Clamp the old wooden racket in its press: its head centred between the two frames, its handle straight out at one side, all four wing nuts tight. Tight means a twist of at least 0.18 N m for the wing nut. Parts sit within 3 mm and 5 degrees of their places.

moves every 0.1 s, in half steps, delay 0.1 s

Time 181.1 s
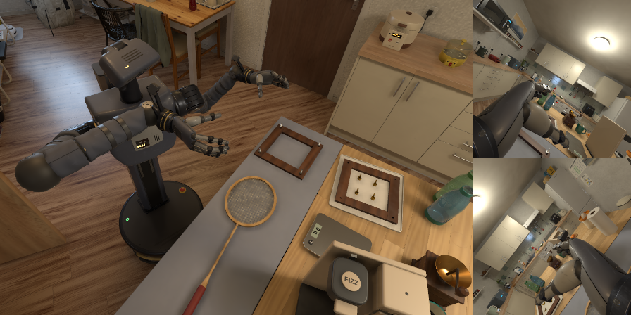C550 R492636388598501520520500402096t515488623i521606624m504606625r487607622l472604602e384642348 L543670488533509406412539473096t515512623i521394624m504394625r487393622l472396602e462742543

hold
R500496500 L500496500
R500490500e500490500 L500488500e500490500
R500478500e500478500 L500480500e498478498
R498468500e500468500 L500470500e498468498
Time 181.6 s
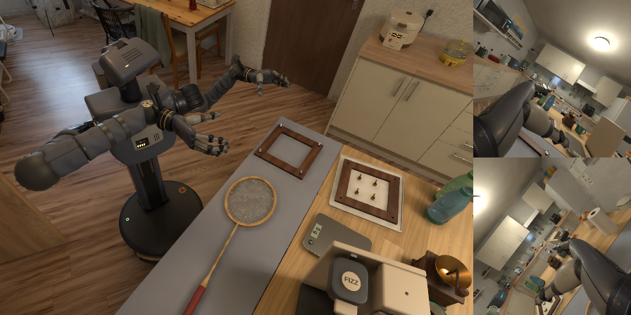C550 R492634388598501520520500402096t515488623i521606624m504606625r487607622l472604602e384641348 L543668488533509406412539473096t515512623i521394624m504394625r487393622l472396602e463741544

R498460500e500462500 L498460500e500462500
R500452500e498456502 L498450500e505454503
R500450500e498456502 L500450500e507452505
R500456500e500460500 L500456500e502458502
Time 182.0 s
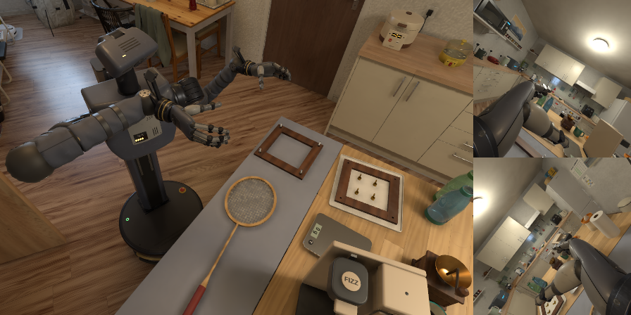C550 R492624388598501520520500402096t515488623i521606624m504606625r487607622l472604602e384632349 L542659488533509406412539473096t515512623i521394624m504394625r487393622l472396602e463733544

R500458500e500460500 L500458500e502458500
R500462500e500460500 L500460500e500460498
R500462500e500460500 L500460500e498460498
R500460500e500458500 L500460500e498460500
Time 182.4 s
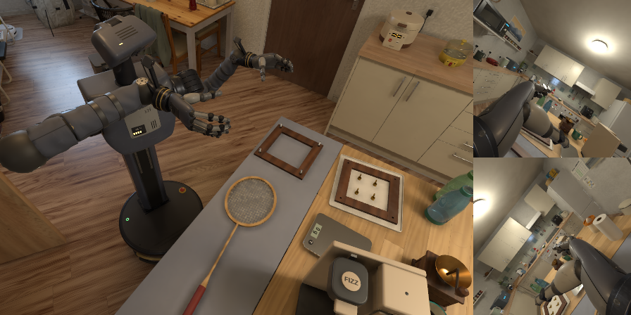C550 R492615388598501520520500402096t515488623i521606624m504606625r487607622l472604602e384623349 L543649488533509406412539473096t515512623i521394624m504394625r487393622l472396602e464723544

R498456500e498458500 L500458500e500458500
R498456500e500458500 L500456500e502458500
R500458500e500458500 L498456500e500458500
R500460500e500460500 L498458500e500460500
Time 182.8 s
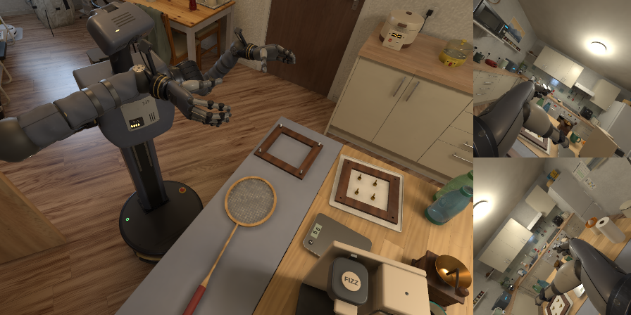C550 R491605388598501520520500402096t515488623i521606624m504606625r487607622l472604602e383614349 L543640488533509406412539473096t515512623i521394624m504394625r487393622l472396602e464714544

R500462500e500462500 L500464498e498462498
R500462500e500462500 L500464500e498462498
R500460500e500460500 L500460500e500460500
R500458500e500460500 L500458500e502460500
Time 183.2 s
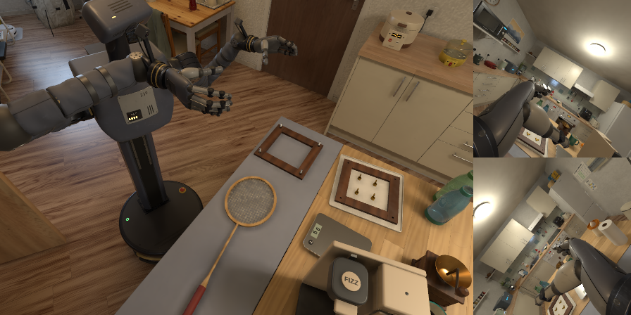C550 R492597388598501520520501402096t515488623i521606624m504606625r487607622l472604602e384605349 L543631488533509406412539473096t515512623i521394624m504394625r487393622l472396602e464705544

R500460500e500460500 L500460500e500460500
R500462500e500460500 L500460500e498460500
R498462500e500460500 L500462500e498462498
R498466500e500462498 L498468500e495466495
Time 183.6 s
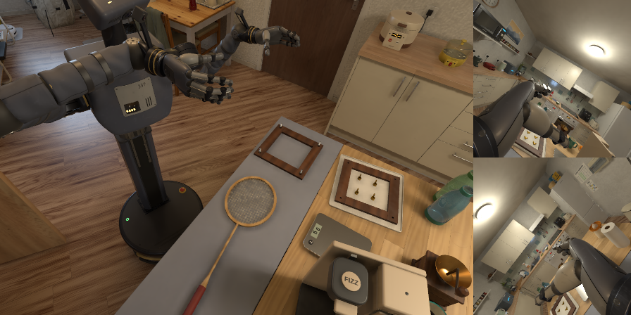C550 R492588388598501520520500402096t515488623i521606624m504606625r487607622l472604602e384596349 L543622488533509406412539473096t515512623i521394624m504394625r487393622l472396602e464696544

R500476498e502468498 L498476500e491472493
R500488498e502482498 L500486498e495484497
hold
hold
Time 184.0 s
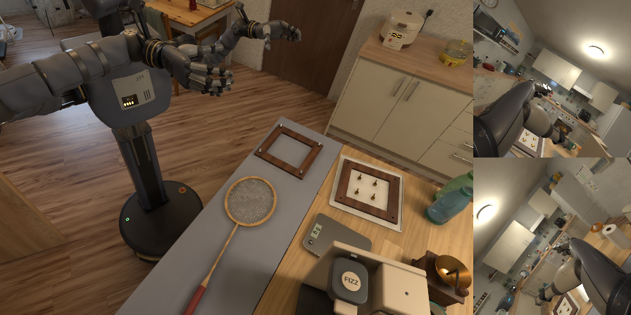C550 R491583388598501520520500402096t515488623i521606624m504606625r487607622l472604602e384589348 L542618487533509406412539473096t515512623i521394624m504394625r487393622l472396602e462690543

hold
hold
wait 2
Li501500500r500507501l500501500
Li502500500m501500500r500533498l502518507
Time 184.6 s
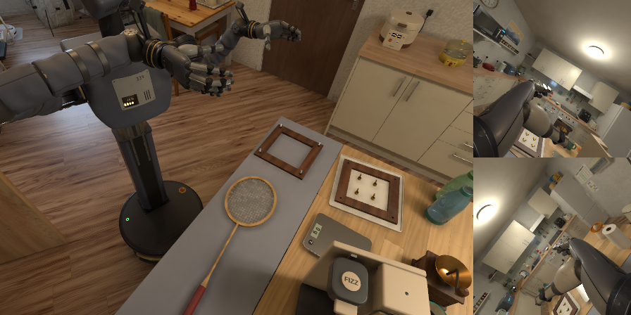C550 R492583388598501520520500402096t515488623i521606624m504606625r487607622l472604602e384589348 L543618488533509406412539473096t515512623i521394624m504394625r487393622l472396602e463690543

Lm502500500r502561474l505549500
Lr502553453l507562474
Li501500500r504528453l505542454
Lr502506474
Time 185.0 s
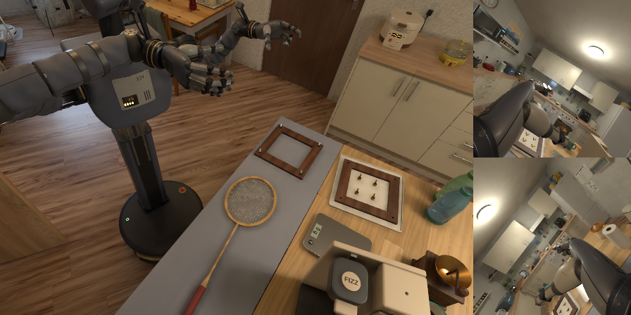C550 R492583388598501520520500402096t515488623i521606624m504606625r487607622l472604602e384589348 L543618488533509406412539473096t515512623i523394624m506394625r489454596l476448600e463690543

Lr500501492l500499483
Lr500500495l501499493
hold
Ri501500500r500494501l500499500 Lr500500498
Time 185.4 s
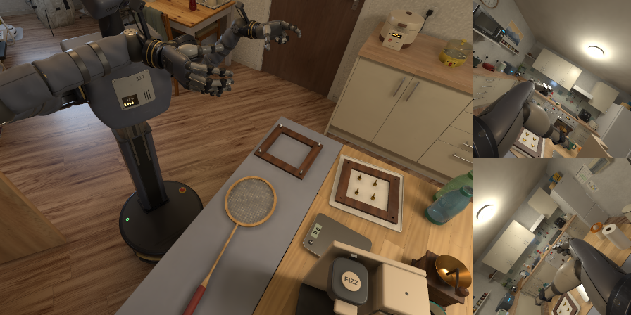C550 R492583388598501520520500402096t515488623i521606624m504606625r487607622l472604602e384589348 L543618488533509406412539473096t515512623i524395624m506394625r490460569l478461562e463690543

Ri502500500m501500500r500467498l502482507 Lr500500499
Rm502500500r502439474l505451500
Rm502500500r502446453l507438474
Ri501500500r504472453l505458454
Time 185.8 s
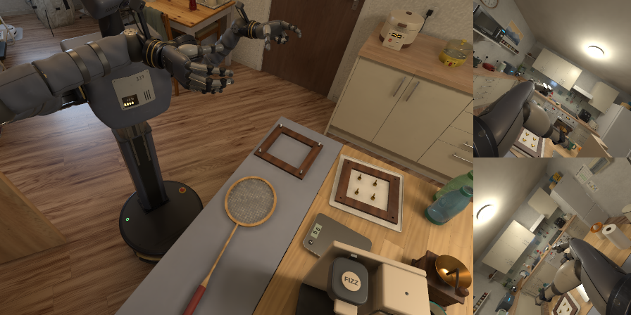C550 R492583388598501520520501402096t515488623i523605624m505606625r486568617l473581609e384589348 L543618488533509406412539473096t515512623i524395624m506394625r490460567l479461560e463690543

Rl503486462
Rr500499492l500501483
Rr500500498l500501494
R499510492495498505500t500507501i500489501m500493500r500501496 L505512495506500501500t500493501i500511501m500507500
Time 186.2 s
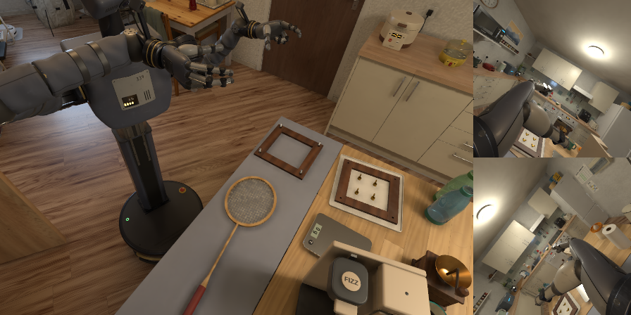C550 R492583388598501520520501402096t515488623i524605624m506606625r490540570l478539563e384589348 L543618488533509406412539473096t515512623i524395624m506394625r490460566l479461560e463690543

R496534474486494513500t500512501i500485501m500488500l501500498 L517538483521498502500t500488501i500515501m500512500
R492560453477488522500t500512501i500487500m500488500 L529564469536496506500t500488501i500513500m500512500
R489580437469484532500t500512500i500489500m500488500 L539586457548496508500t500488500i500511500m500512500
R490592429464484537500t500513500i500488500m500488500e435526477 L544598450554496507500t500487500i500512500m500512500
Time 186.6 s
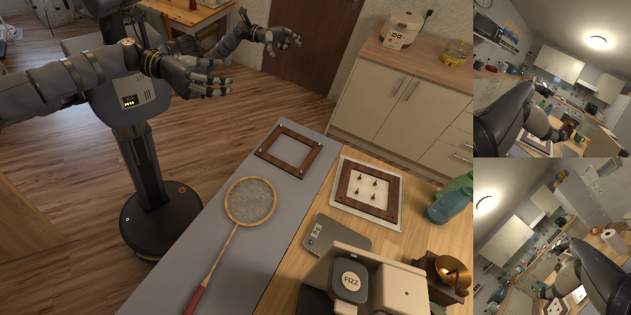C550 R491591383596513524525493403079t515499624i524591625m506595625r490541567l479539560e378593345 L547627484533524409411541478079t515501624i524409625m506405625r490460566l479461560e462688545

R490596429464484537500t500513500i500488500m500488500e440520484 L546604449556496508500t500488500i500512500m500512500
R492594432464482537500t500512500i500490500m500488500e450514491 L542606450554494509500t500488500i500512500m500512500
R492596432464482537500t500510500i500495500m500490500e463508496 L535608447552494507500t500489500i500512500m500512500
R492596430464484537500t500502500i500497500m500495500e476502500 L525608443548496506500t500490500i500507500m500512500
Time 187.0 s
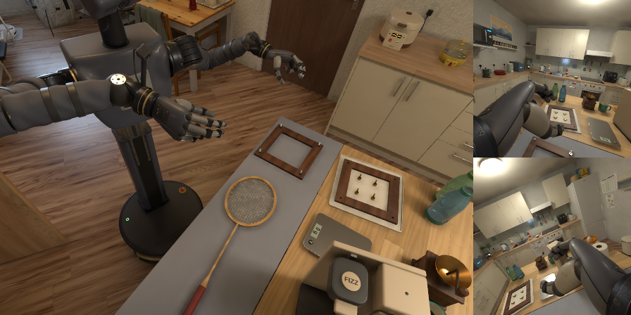C550 R488613367584546528542477412049t515514624i524577625m506580625r490541567l479539560e365598341 L556651474533560428409541493049t515486624i524424625m506420625r490460566l479461560e469680550

R492598430465484534500t500502500m500497500e486500500 L514610439541496505500t500491500i500506500m500505500
R490598431467484532500t500502500i500498500e496500501 L503610437538496506500t500497500m500505500
R490598431469486530500t501511498i500494499m500494498r500500498l500500498e506500499 L495608436533496504500t500496500m500504500
R492600432470488528500t500502500i500499500m500499500r500500499l500500499e514502498 L485608436527496503500t500497499i500502499m500503499
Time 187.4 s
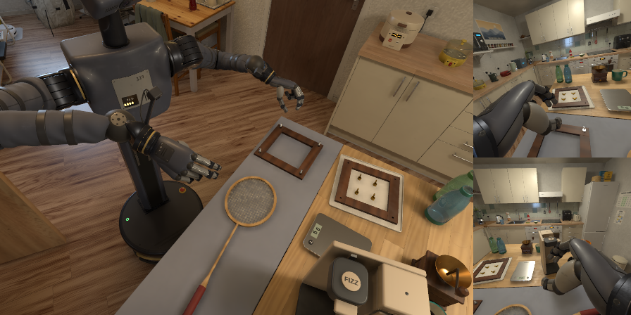C550 R485636352565573522560469426040t515519624i524573625m506574625r490541566l479539560e362599341 L560677461532582452408538504029t515476624i524433626m506430625r490460566l479461560e481677549

R492600432474490527500i500502500 L475608435523498504500t501489497i499505498m500505498r500499498l500500498
R490600433478490524500r500500501l500500501 L470608434521500502500t500499500i500499500m501500500r500499500l499500500
R490602433479490520500t500498500m500501500e519542482 L470608432519500503500l500500501
R490602431479492518500e516560477 L469598438517498503500m500498501r500500501
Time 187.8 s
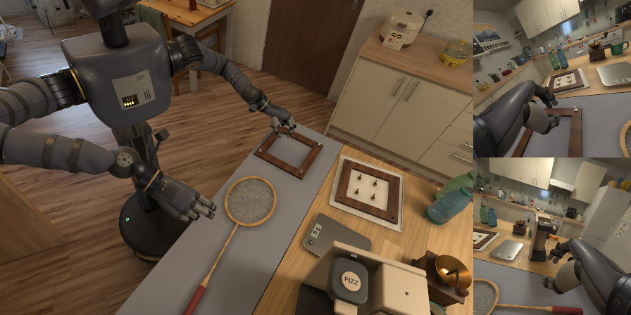C550 R483659336547587511572469439037t515521624i524573625m506573625r490540566l479539559e366600340 L555701447531590469407535508018t516469623i523437624m506435624r490459565l479461559e491682540

R490602429483492517500e517564479 L473578450513500502500
R490602431484494515500e513568481 L480552467509500503500
R489602435486494513500e520560486 L491522485
R489600435486494513500e520566488 L498504498
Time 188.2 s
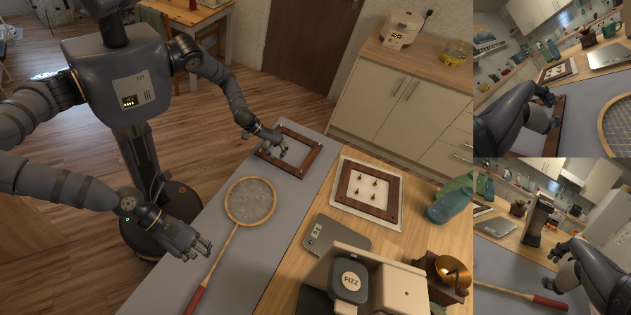C550 R480683320535594501580471448038t515520624i524574625m506573625r490540566l478539560e370614335 L550719437530593479406533511024t515473624i524433625m506434625r490459566l479461560e493692529

R490600433486494513500e525566492 L500500502500502500500
R488604433488496510500e536554498
R491606437488496510500e536564500 L500500500
R493600450492496510500e533570502
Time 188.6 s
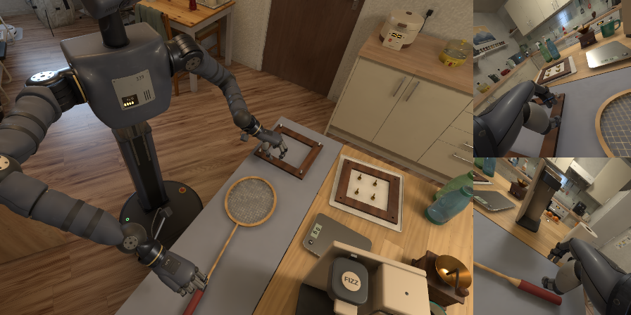C550 R477706305526596493585474454038t515520624i524574625m506573625r490540566l478539560e376627334 L549719436530593479406532512024t515473624i524433625m506434625r490459566l479461560e493692528

R496582474495498505500e521564504
R497558492
R500524498
hold
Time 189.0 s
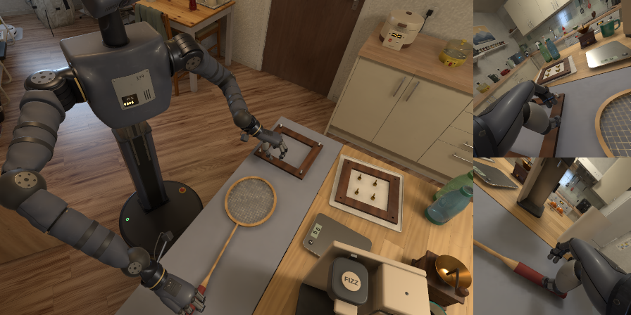C550 R476725298521597490587476457038t515520624i524574625m506573625r490540566l478539560e382640334 L549719436529593479406532512024t515473624i524433625m506434625r490459566l479461560e493691528

hold
hold
L491504471503502504500
L481506436505506505500
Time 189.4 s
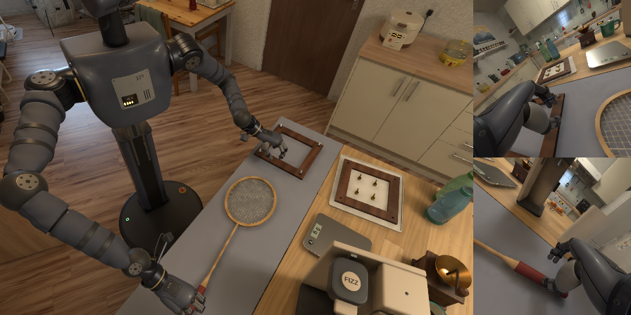C550 R476725298521597489587476457038t515520624i524574625m506573625r490540566l478539560e381641335 L549719436529593479406532512024t515473624i524433625m506434625r490459566l479461560e493691528

L474510407507508507500
L469512390510510508500
L462508385510510508500
L456504388508510509500e512532382
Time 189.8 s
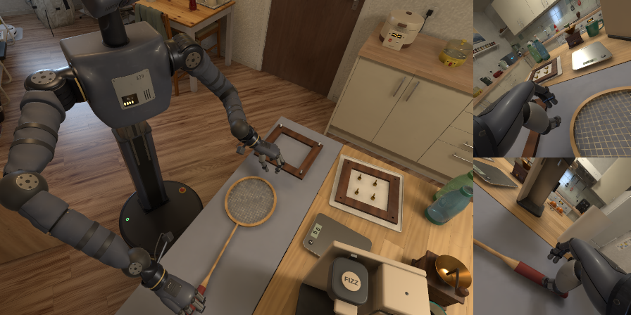C550 R476725298521597489587476457038t515520624i524574625m506573625r490540566l478539560e381641335 L544722418523596483405526518024t515473624i524433625m506434625r490459566l479461560e496700510

L453502396508512511500
L455498406508512509500
L457494418507510507500
L457494428505508507500
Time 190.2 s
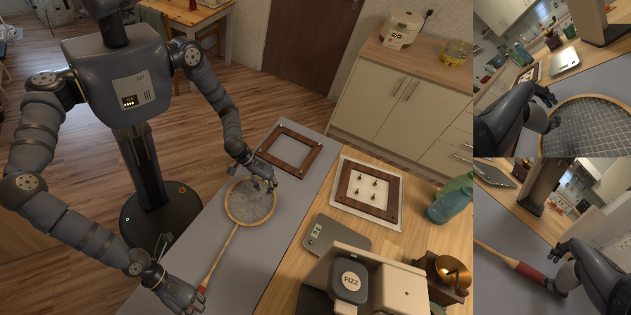C550 R476725298521597489587476457038t515520624i524574625m506573625r490540566l478539560e381641334 L533722395515598488406518528024t515473624i524433625m506434625r490459566l479461560e497705485

L450492421508508509500
L441490409510510510500e487488403
L442488415508512511500e488484411
L447490428508510509500e483486426
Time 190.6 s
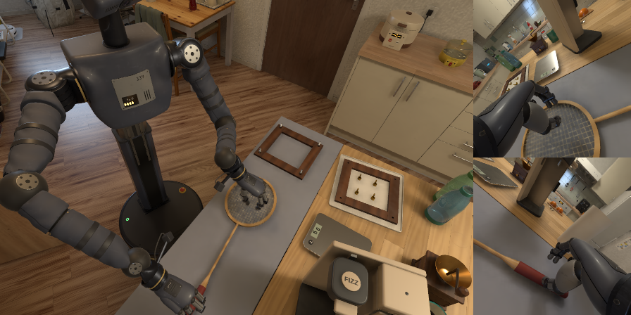C550 R476725298521597489587476457038t515520624i524574625m506573625r490540566l478539560e381641334 L522721377508599493407510535024t515473624i524433625m506434625r490459566l479461560e494704464

L446496434508510509500e477484429
L446504434508510509500e475482435
L464526456505506505500
L482544479
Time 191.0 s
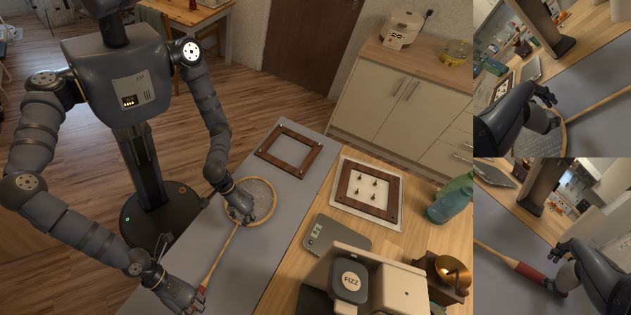C550 R476725298521597489587476457038t515520624i524574625m506573625r490540566l478539560e381641334 L509720361501600499410501543024t515473624i524433625m506434625r490459566l479461560e490701448

L495534495
L500512502
hold
L500500502500502500500
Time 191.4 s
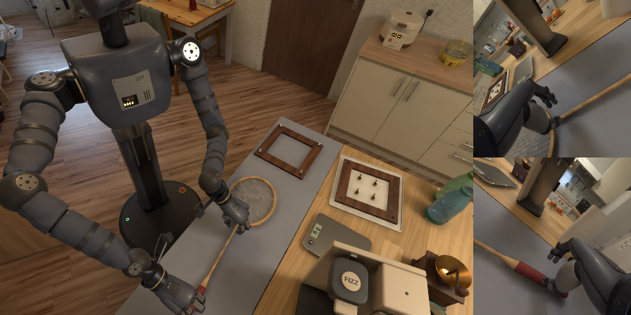C550 R476725297521597489587476457038t515520624i524574625m506573625r490540566l478539560e381641334 L507726358500600500410500544024t515473624i524433625m506434625r490459566l479461560e487701447

hold
hold
R498520502 L498518500
R497538505 L498536502498500502500
